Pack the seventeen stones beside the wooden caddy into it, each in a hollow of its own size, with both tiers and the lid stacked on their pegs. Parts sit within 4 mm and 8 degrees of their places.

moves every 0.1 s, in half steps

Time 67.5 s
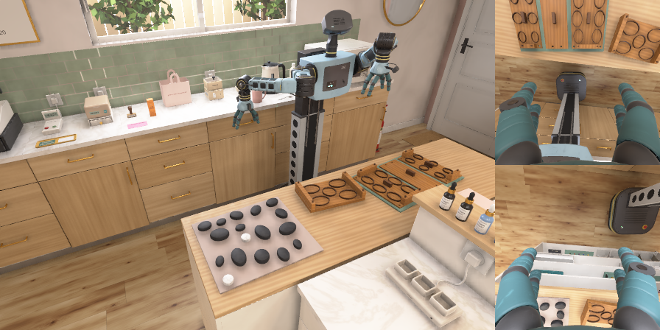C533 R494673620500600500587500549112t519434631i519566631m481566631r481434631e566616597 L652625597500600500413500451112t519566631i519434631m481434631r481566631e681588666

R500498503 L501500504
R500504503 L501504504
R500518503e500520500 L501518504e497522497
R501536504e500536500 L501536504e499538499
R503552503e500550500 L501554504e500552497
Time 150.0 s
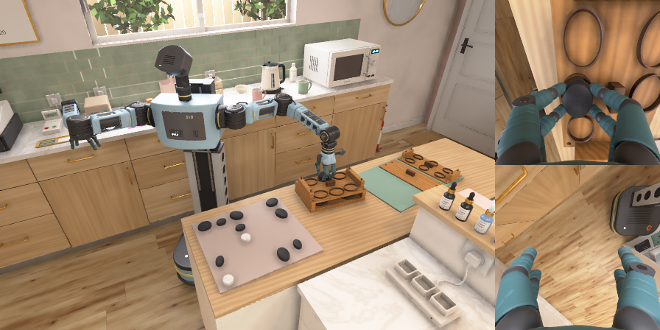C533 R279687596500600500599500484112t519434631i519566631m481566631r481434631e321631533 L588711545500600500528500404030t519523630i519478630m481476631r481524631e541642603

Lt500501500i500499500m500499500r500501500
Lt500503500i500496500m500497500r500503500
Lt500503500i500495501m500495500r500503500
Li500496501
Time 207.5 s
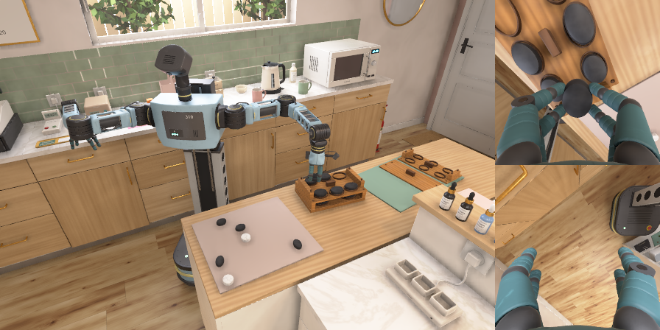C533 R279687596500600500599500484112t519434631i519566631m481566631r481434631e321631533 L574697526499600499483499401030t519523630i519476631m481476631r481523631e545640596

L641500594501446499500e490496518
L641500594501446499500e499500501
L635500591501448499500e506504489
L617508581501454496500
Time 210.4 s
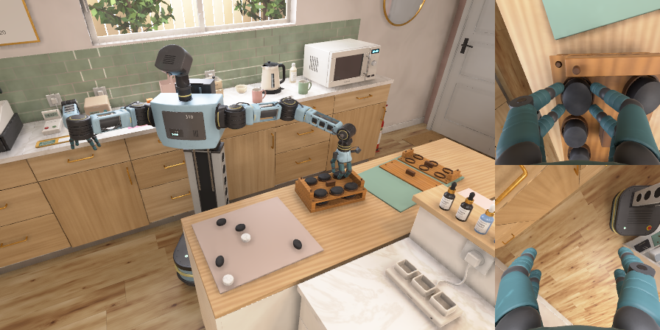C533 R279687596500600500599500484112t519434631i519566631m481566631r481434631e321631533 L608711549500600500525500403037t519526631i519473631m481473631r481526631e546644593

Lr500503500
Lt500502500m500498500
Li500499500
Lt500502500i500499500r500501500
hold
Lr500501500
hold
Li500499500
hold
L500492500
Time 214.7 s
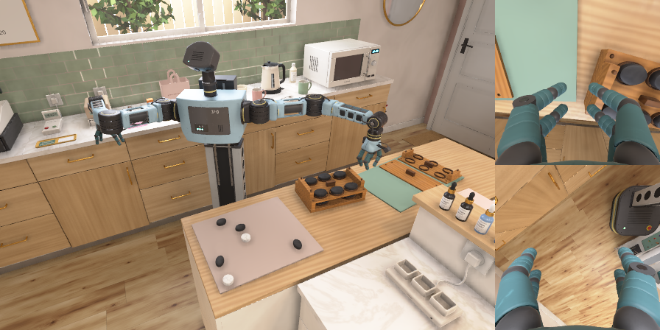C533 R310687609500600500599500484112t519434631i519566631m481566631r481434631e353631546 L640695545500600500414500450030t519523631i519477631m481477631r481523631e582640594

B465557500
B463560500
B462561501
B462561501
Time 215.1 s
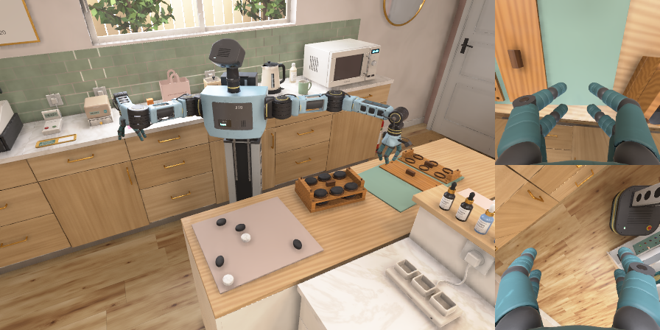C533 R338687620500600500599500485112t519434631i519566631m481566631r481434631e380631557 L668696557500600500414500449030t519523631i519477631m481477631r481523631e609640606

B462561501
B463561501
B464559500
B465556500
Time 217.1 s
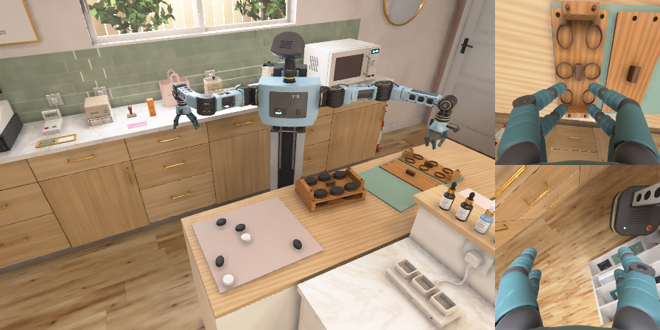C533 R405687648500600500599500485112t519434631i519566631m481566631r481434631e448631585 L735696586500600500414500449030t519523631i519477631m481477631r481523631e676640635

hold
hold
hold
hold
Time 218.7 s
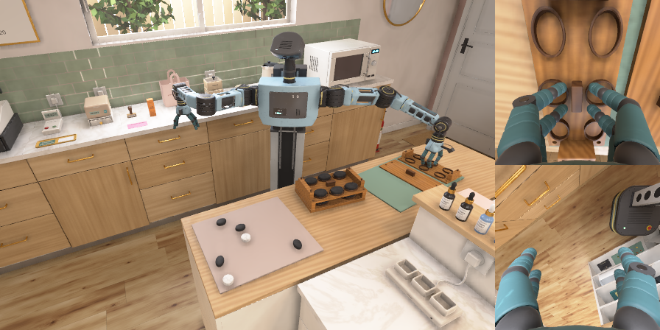C533 R405687648500600500599500485112t519434631i519566631m481566631r481434631e448631585 L736722583500600500413500451030t519523631i519477631m481477631r481523631e677646627

hold
Lt500495500i500505500m500505500r500495500
Lt500495500i500505500m500505500r500495500
Lt500495500i500505500m500505500r500495500
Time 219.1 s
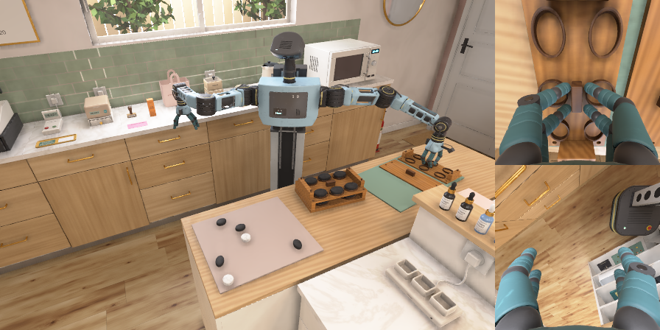C533 R405687648500600500599500485112t519434631i519566631m481566631r481434631e448631585 L736722583500600500413500451017t519516631i519483631m481483631r481516631e677646627

Lt500495500i500505500m500505500r500495500
Lt500495500i500499500m500500499r500495500
Lt500495498i500507497m500507497r500493497
Lt500488494i500520491m500520491r500481491
Lt500481489i500531483m500531483r500472483
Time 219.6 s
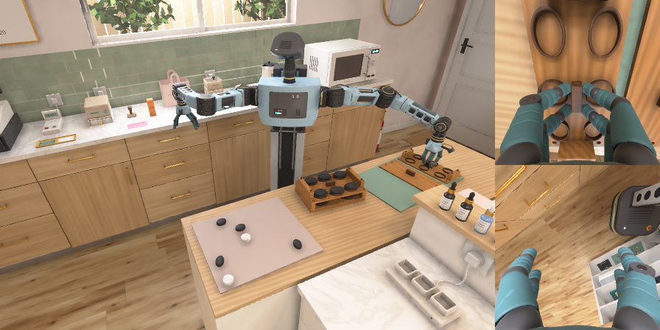C533 R405687647500600500599500485112t519434631i519566631m481566631r481434631e448631585 L736722583500600500413500451011t519512631i519485631m481486631r481512631e677646627

L499494501t500480489i500532482m500532482r500471482
L499482501r500471482
L499464501t500481490
L496442501500496500500
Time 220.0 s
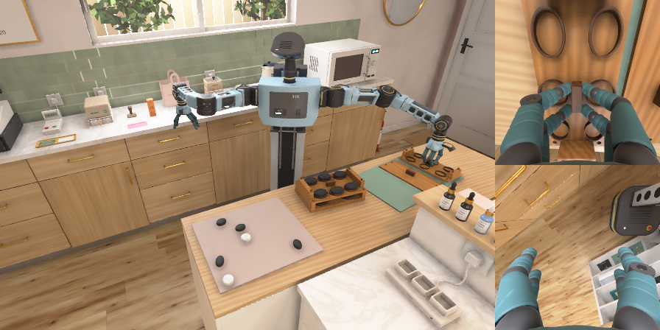C533 R405686647500600500599500485112t519434631i519566631m481566631r481434631e448631585 L736719583500600500413500451010t519512630i519486631m481486630r481512630e677645628

L493424501500490500500
L487428504500480500500
L483444506500470500500
L479460504500462500500
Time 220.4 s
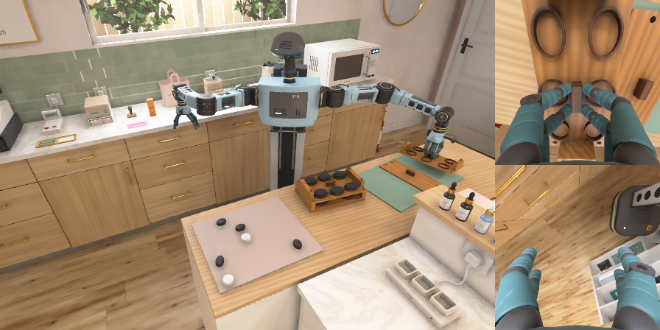C533 R405687648500600500599500485112t519434631i519566631m481566631r481434631e448631585 L734708584500600500420500440010t519512630i519486631m481486630r481512630e677642632

L476470504500456500500e495498525
L475474506500454500500
L475474506500452500500
L473474504500454500500
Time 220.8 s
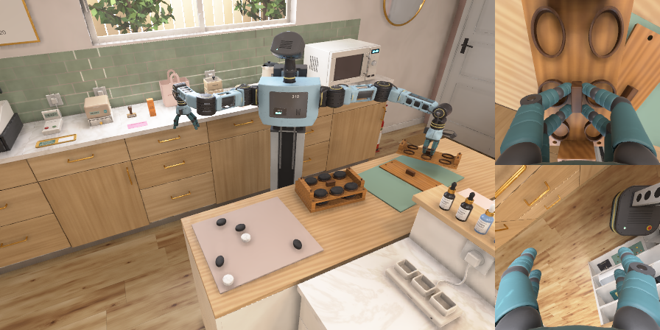C533 R405687648500600500599500485112t519434631i519566631m481566631r481434631e448631585 L730704584500600500439500421010t519512630i519486631m481486630r481512630e676641637

L473474504499454501500
L473474504499454501500
L475474506499452501500
L475474506500452500500e496498518
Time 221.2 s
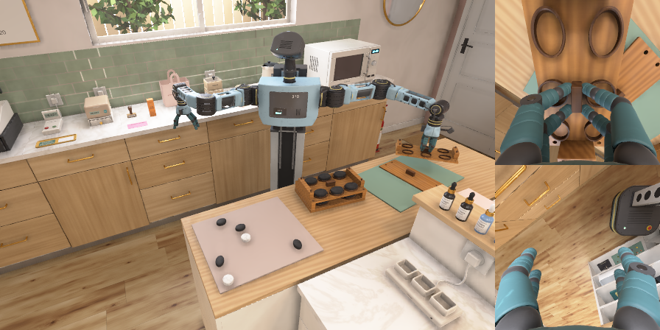C533 R405687648500600500599500485112t519434631i519566631m481566631r481434631e448631585 L726700584500600499464500407010t519512630i519486631m481486630r481512630e674639641

L475474506501452501500e494500517
L475474503501454501500e493502516
L475474503500454500500
L473476504500454500500
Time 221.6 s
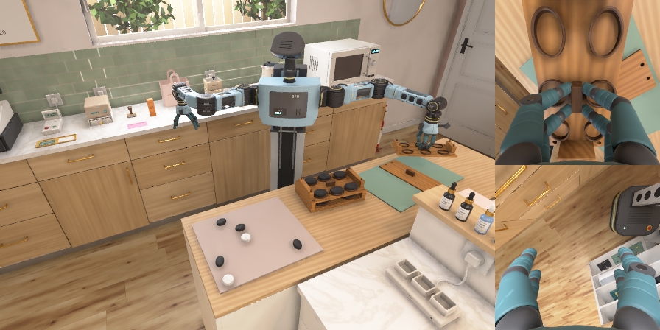C533 R405687648500600500599500485112t519434631i519566631m481566631r481434631e448631585 L722696585500600500491500400010t519512630i519486631m481486630r481512630e673639644

L475476506500454500500
L475476506500454500500
L476476504500456500500
L479478504499462501500
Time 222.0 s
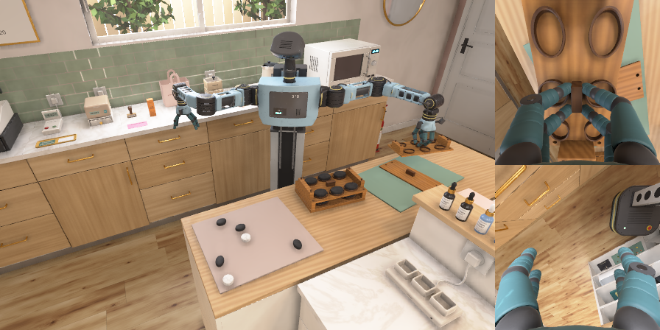C533 R405687648500600500599500485112t519434631i519566631m481566631r481434631e448631585 L717693585501600500518500402010t519512630i519486631m481486630r481512630e672638647

L483482503500470503500
L489488503500482503500
L493492501500490500500
hold
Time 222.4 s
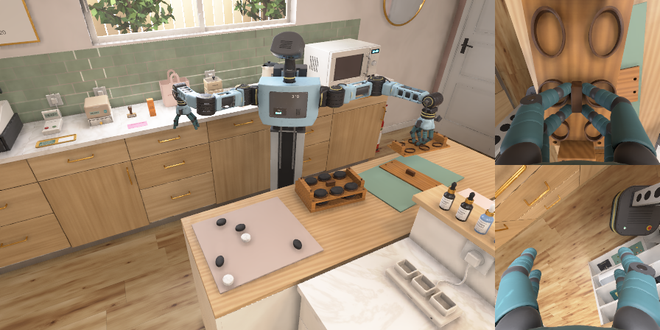C533 R405687648500600500599500485112t519434631i519566631m481566631r481434631e448631585 L716691586500600500529500404010t519512630i519486631m481486630r481512630e672637648

hold
hold
hold
B502496500
B506490500
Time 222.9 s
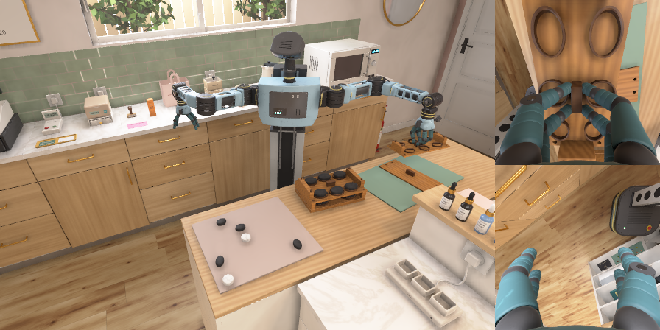C533 R404686647500600500599500485112t519434631i519566631m481566631r481434631e447631585 L715691586500600500529500404010t519512630i519486631m481486630r481512630e671637648

B511483500
B515477499
B519470499
B523464499
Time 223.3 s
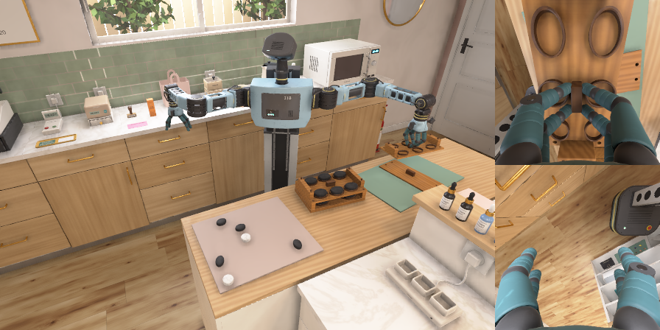C533 R392686642500600500599500485112t519434631i519566631m481566631r481434631e437631581 L703691580500600500529500404010t519512630i519486631m481486630r481512630e661637643

B527458499
B530453499
B532449499
B534446499
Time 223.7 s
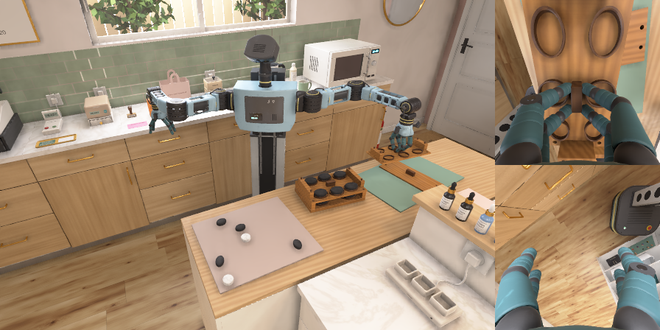C533 R370687633500600500599500485112t519434631i519566631m481566631r481434631e415631571 L680691569500600500528500404010t519512630i519486631m481486630r481512630e639637634

B536443499
B538441499
B538439499
B538439499
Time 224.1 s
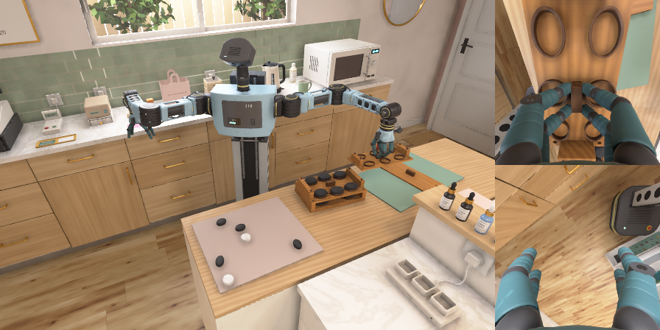C533 R342686621500600500599500484112t519434631i519566631m481566631r481434631e388631560 L652691557500600500528500404010t519512630i519486631m481486630r481512630e612637621

Lt500482491i500532481r500471482 B538440499
B538441499
B536443499
B534446499
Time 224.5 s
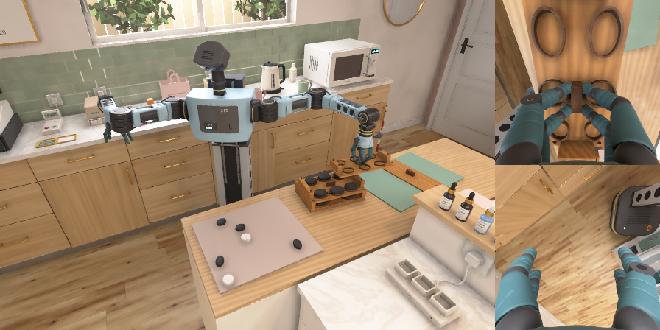C533 R314687610500600500599500484112t519434631i519566631m481566631r481434631e360631548 L625691544500600500528500404010t519512630i519486630m481486630r481512630e584637609

B532450499
B529454499
B526459499
B522465499
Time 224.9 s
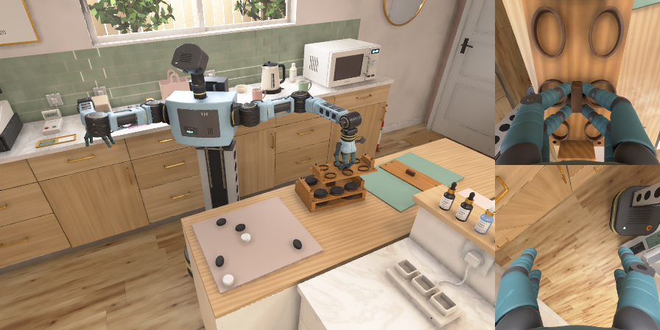C533 R293687601500600500599500484112t519434631i519566631m481566631r481434631e338631539 L603691535500600500528500404010t519512630i519486630m481486630r481512630e563637599

B518471499
B514477500
B510484500
B506491500
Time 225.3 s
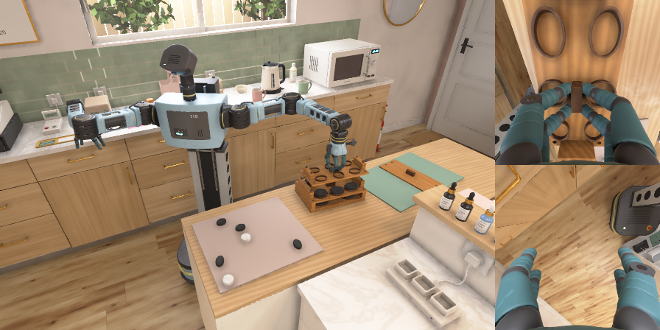C533 R284687598500600500599500484112t519434631i519566631m481566631r481434631e327631535 L594691531500600500528500404010t519512630i519486630m481486630r481512630e551637595

hold
hold
hold
hold
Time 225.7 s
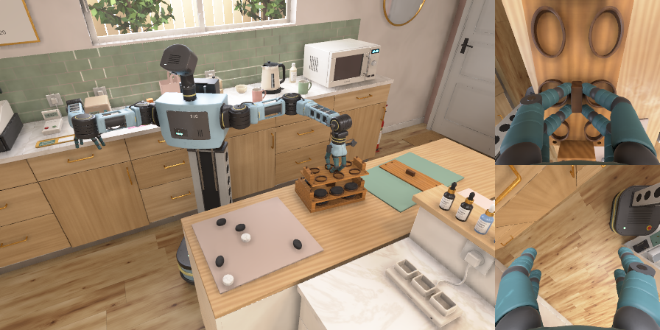C533 R284686598500600500599500484112t519434631i519566631m481566631r481434631e326631534 L594691531500600500528500404010t519512630i519486630m481486630r481512630e550637594

hold
hold
hold
hold
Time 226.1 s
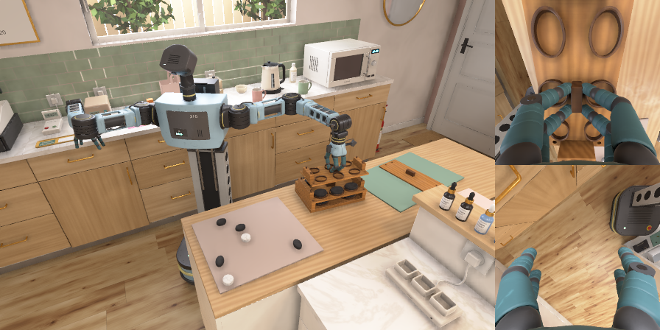C533 R284687597500600500599500484112t519434631i519566631m481566631r481434631e326631534 L594691531500600500528500404010t519512630i519486630m481486630r481512630e551637594

L496506501
L492514503501500501500
L489522503
L489524503504498501500
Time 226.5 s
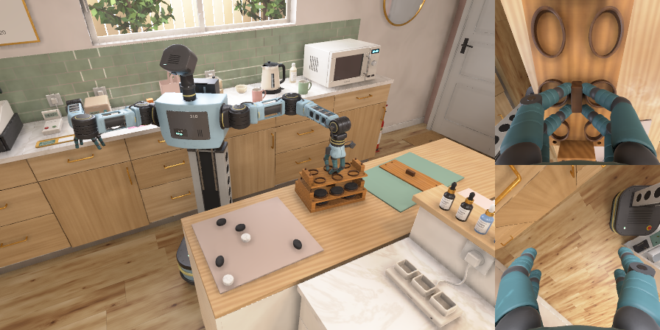C533 R284687597500600500599500484112t519434631i519566631m481566631r481434631e326631534 L593694531499600501528501404010t519512630i519486630m481486630r481512630e550637594

L492520503
L496512501
L499506501
hold
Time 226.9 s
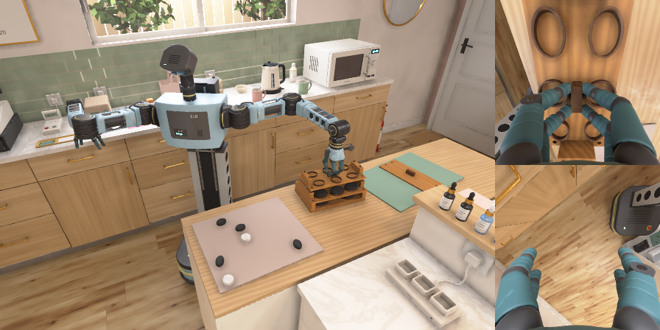C533 R284687597500600500599500484112t519434631i519566631m481566631r481434631e326631534 L592697531499600502528502404010t519512630i519486630m481486630r481512630e551638594

L499498501
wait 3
L499498501
L499500501
L499506501
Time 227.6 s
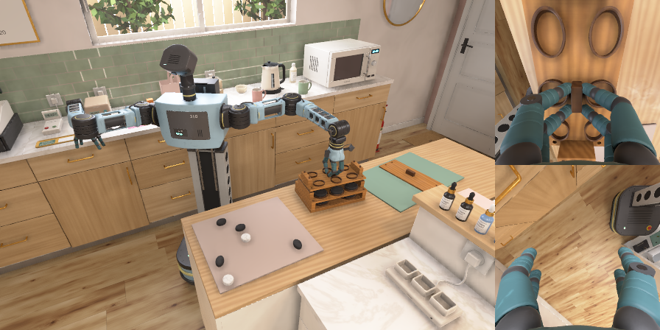C533 R284687598500600500599500484112t519434631i519566631m481566631r481434631e326631534 L592697531499600502528502404010t519512630i519486630m481486630r481512630e551638594

L499510501
L499512501
L499510501500502500500
L499508501
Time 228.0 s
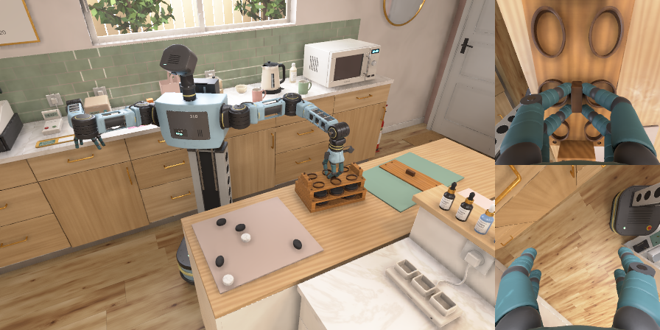C533 R284687597500600500599500484112t519434631i519566631m481566631r481434631e326631534 L592700531499600502528502404010t519512630i519486630m481486630r481512630e551638594

hold
L499500501
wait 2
L499500501t500491496i500517492m500517492r500484492
Lt500499500i500499500m500499500r500499500
Lt500502500i500498500m500498500r500502500
Lt500503500i500497500m500497500r500503500
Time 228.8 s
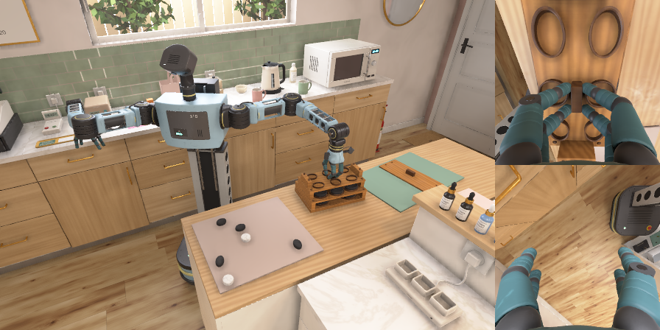C533 R284687598500600500599500484112t519434631i519566631m481566631r481434631e326631534 L592700531499600502528502404014t519514631i519483631m481484631r481514631e551638594

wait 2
Li500499500
Lt500501500
L499490501t500507500i500495500m500496500r500506500
L499476501t500509500i500495500
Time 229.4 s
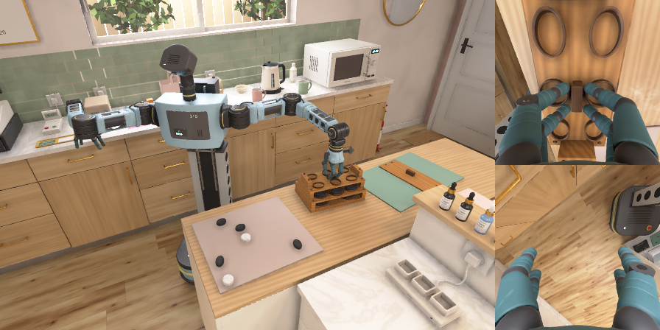C533 R284687598500600500599500484112t519434631i519566631m481566631r481434631e326631534 L592699531499600502528502404023t519519630i519480631m481481631r481518631e551638594

L490456499t500508500i500495500m500495500r500506500e497496506
L477440495500498500500t500503500r500504500e497494506
L448438485500496500500t500500501e494492511
L409452472500494500500e494494511
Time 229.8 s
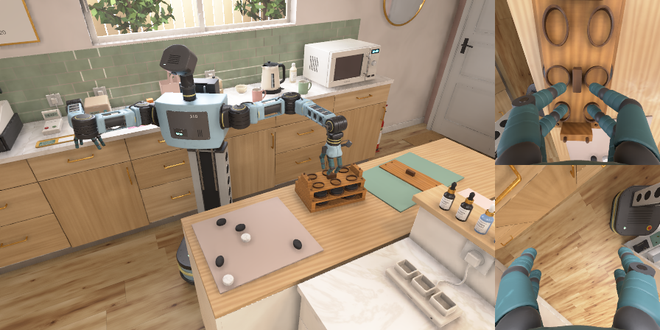C533 R284687598500600500599500484112t519434631i519566631m481566631r481434631e326631534 L587690529500600502529502404031t519524631i519477631m481477631r481523631e550637595

L375470461500492500500e494496511
L353484453500492500500e500500500
L343494452499490501500e504500490
L338502450500490503500e513504473
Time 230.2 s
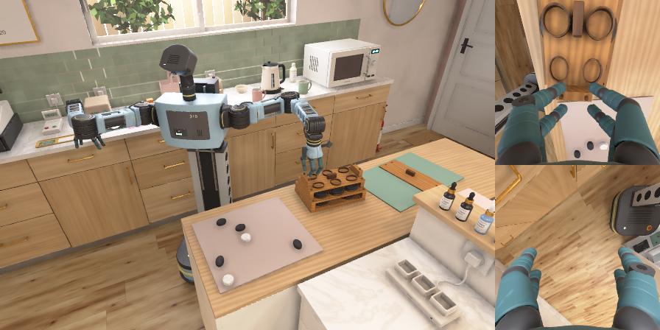C533 R284687598500600500599500484112t519434631i519566631m481566631r481434631e326631534 L562687521501600501534501406031t519523631i519476631m481477631r481523631e550636596

L338516450500490503500e518506459
L338530450500490503500
L341542450499490504500
L343548452499492504500
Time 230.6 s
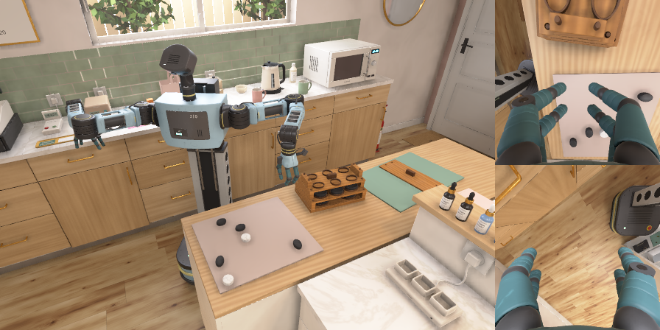C533 R284687598500600500599500484112t519434631i519566631m481566631r481434631e326631534 L536692512501600501539501408031t519523631i519476631m481477631r481523631e553636587

L343552452497492503500
L341552453499492501500
L341552453499490501500
L341552453497490503500
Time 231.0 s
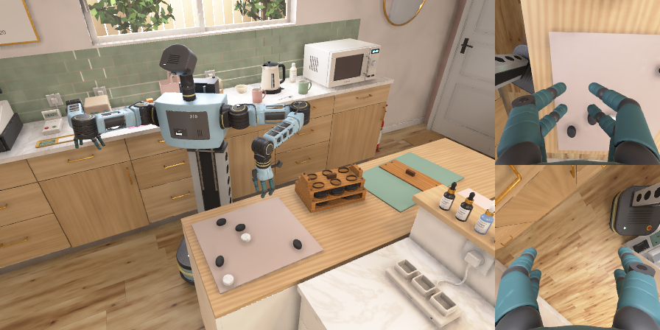C533 R284687597500600500599500484112t519434631i519566631m481566631r481434631e326631534 L509701503501600501544501410031t519523631i519476631m481477631r481523631e557637564

L341552453497490503500
L343552455497490503500
L347550456497492503500e429536341
L351548457497492503500
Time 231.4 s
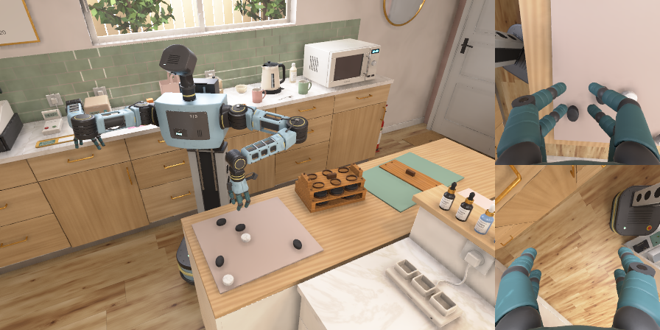C533 R284687597500600500599500484112t519434631i519566631m481566631r481434631e326631534 L483710494501600501549500413031t519523631i519476631m481477631r481523631e550644536

L370542461497492503500
L394534468
L426524481499496501500
L457514489
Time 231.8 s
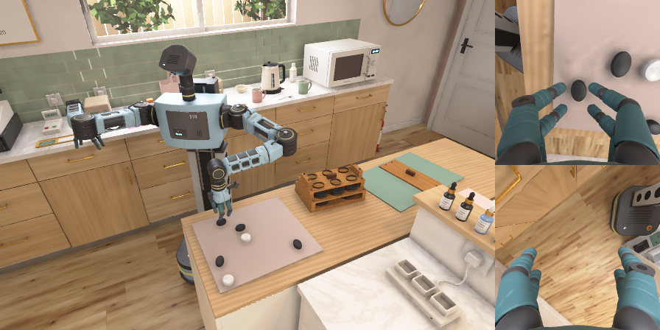C533 R283687597500600500599500484112t519434631i519566631m481566631r481434631e326631534 L466716488501600501551500414031t519523631i519476631m481477631r481523631e537648518

L480506497499498501500
L493502499
hold
hold
hold
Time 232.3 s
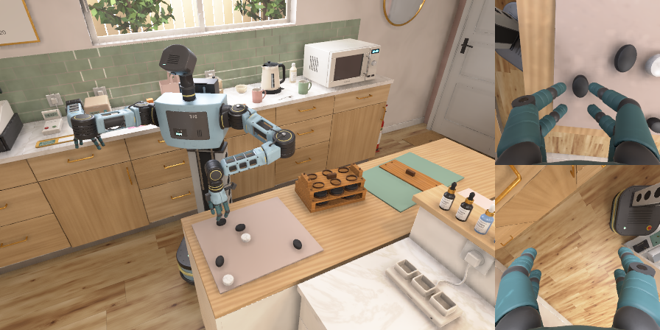C533 R283687597500600500599500484112t519434631i519566631m481566631r481434631e326631534 L464716488500600500552500415031t519523631i519476631m481477631r481523631e534649516

L503512500
L506526497
L504542496
L504548496
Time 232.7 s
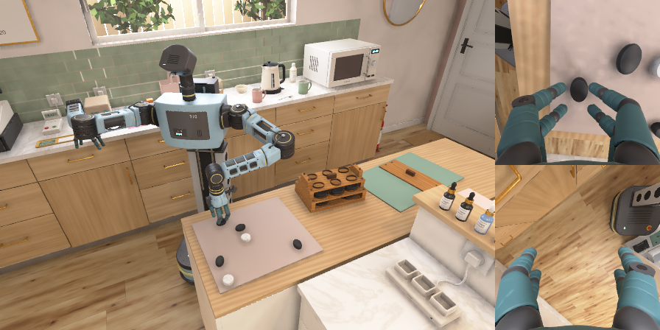C533 R283687598500600500599500484112t519434631i519566631m481566631r481434631e326631534 L465721487500600500552500415031t519523631i519476631m481477631r481523631e534651516

L504544499
L503532500
hold
L501506501t500494500i500505500m500505500r500495500
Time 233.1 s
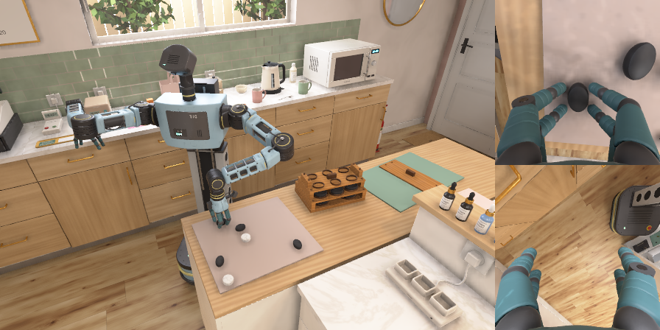C533 R283687597500600500599500484112t519434631i519566631m481566631r481434631e326631534 L465726487500600500552500415030t519523631i519476631m481477631r481523631e533653516

L501500501t500488500i500511500m500511500r500489500
L501498501t500492500i500511500m500511500r500489500
Lt500499499i500499500m500504500r500496500
Lt500495498i500505498m500504498r500496498
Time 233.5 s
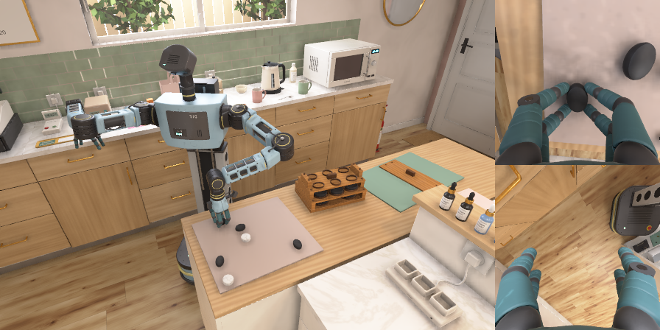C533 R283687597500600500599500484112t519434631i519566631m481566631r481434631e326631534 L465726487500600500552500415021t519517631i519480632m481483632r481517632e533653516

Lt500489496i500515494m500512495r500488495
L501496501t500487495i500519493m500516493r500485493
L501484501t500489496
L504468501
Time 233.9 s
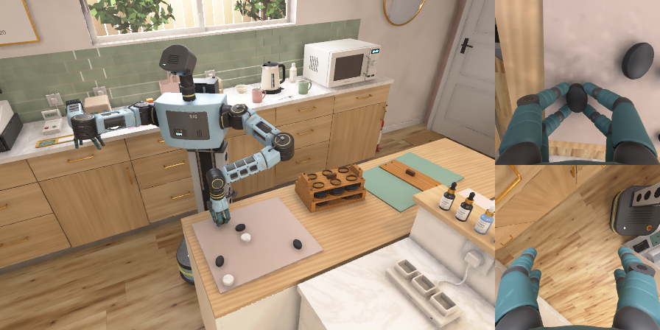C533 R283687597500600500599500484112t519434631i519566631m481566631r481434631e326631534 L465725487500600500552500415017t519515631i519482631m481484631r481515630e533653516

L513444504r500487495
L528428511
L561430524500504500500t499489496i500519493m500515494r500486495
L595440535500508500500t499487495i500521491m500517492r500484493
